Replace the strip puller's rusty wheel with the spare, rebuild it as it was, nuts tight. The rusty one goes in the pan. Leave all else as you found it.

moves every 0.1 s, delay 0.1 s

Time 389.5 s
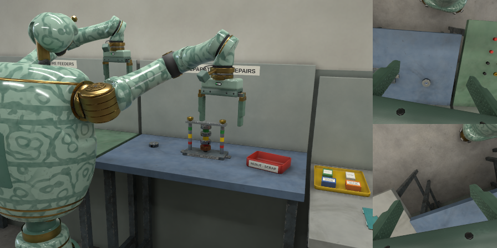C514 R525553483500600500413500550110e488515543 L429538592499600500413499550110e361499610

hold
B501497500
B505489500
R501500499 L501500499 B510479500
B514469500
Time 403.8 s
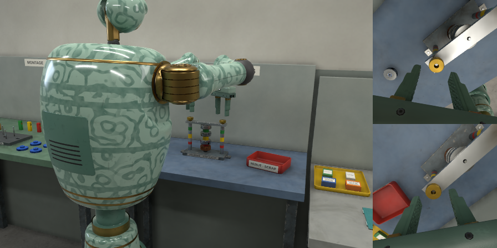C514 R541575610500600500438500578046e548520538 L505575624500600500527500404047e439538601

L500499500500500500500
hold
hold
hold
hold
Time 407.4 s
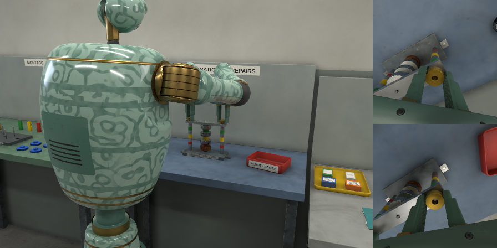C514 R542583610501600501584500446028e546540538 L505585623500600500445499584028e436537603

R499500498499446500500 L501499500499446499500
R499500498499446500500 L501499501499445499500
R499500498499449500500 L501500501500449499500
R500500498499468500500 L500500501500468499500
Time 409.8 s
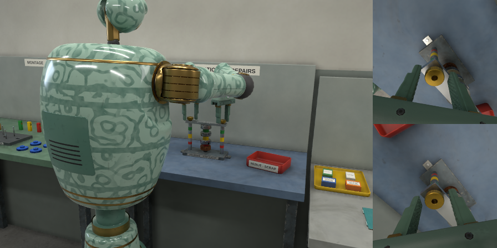C514 R541583610500600500426500432045e548532537 L505585623500600500595500531045e437542601

R500499499499554500500 L500500499501554500500
R500499499500554500500 L500500500501554500500
R499500499500555500500 L500500500501555500500
R499499499500554500500 L500499499501555500500
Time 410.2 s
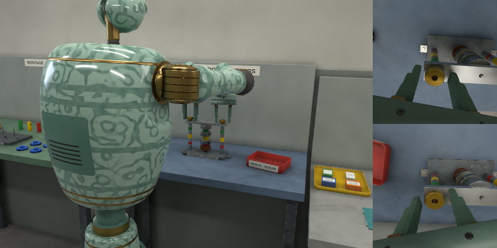C514 R542583610500600500400500510045e549529537 L505585623500600500587500450045e438544600

R500499500500546500460 L500499499501546500460
R500499500500508500460 L499500500500508500460
R500499500500467500460e499502501 L499500500499467500460
R499499499500449500500 L499499500499448500490
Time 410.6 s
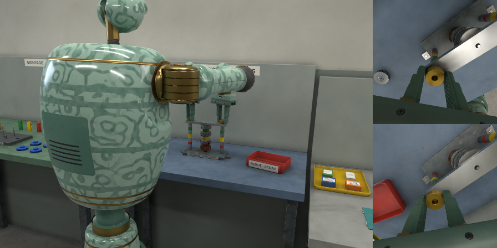C514 R542583610500600500426500567028e549527537 L505585623500600500540500408028e439545599

R499499499500446500500 L500499500499445500490
R499499499500445500500 L500499499500446500490
R499499500500445500500 L500499499500445499500
R499499500500445501500 L500499499499445499500
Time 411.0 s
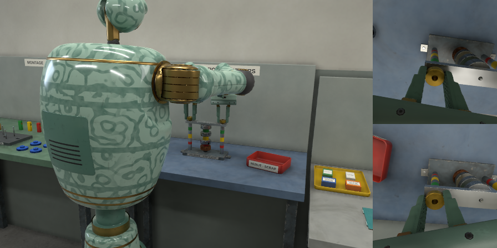C514 R542583610500600500400500493028e548529537 L505585623500600500594500465028e438543600

R499499500500445501500 L500499499499446499500
R499499500500446500500 L500499499499446499500
R499499500500446500500 L500499499499445499500
R499499500500445501500 L500499499499446499500
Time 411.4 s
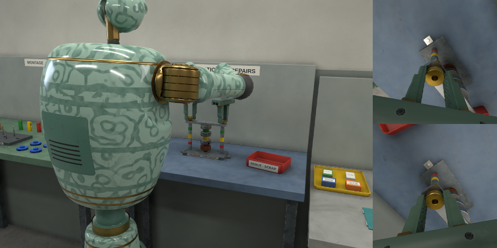C514 R542583610500600500438500421028e548533537 L505585623500600500588500547028e437542601

R499499500500445501500 L500499499500446500500
R499498500500445500500 L500498499499445500500
R499498499500445500500 L500498499499445500500
R499498499500445500500 L500498499499445499500
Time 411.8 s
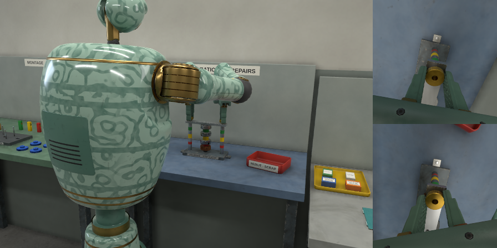C514 R542583610500600500506500400028e546537538 L505585623500600500535500594028e436540602

R499498499500446500500 L500498499499446499500
R499497499500446500500 L500497499499445499500
R499497499500445500500 L500497499499445499500
R499497499500445501500 L500497499499446499500
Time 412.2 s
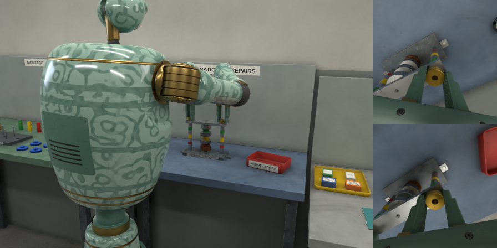C514 R542583610500600500584500446028e545540538 L505585623500600501445499583028e436538603

R499497499500446501500 L500497499499446499500
R500496499500446500500 L500496499499445499500
R500496499500449501500 L500496499499449499500
R500496499500469501500 L500496499500469499500
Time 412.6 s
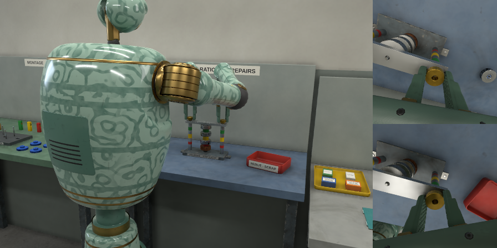C514 R541583610500600500596500527028e543543539 L505585623499600500401499515028e436535604

R500496499500489500500 L500496499500489499500
hold
hold
R500497499500524500517 L500497499500524499517
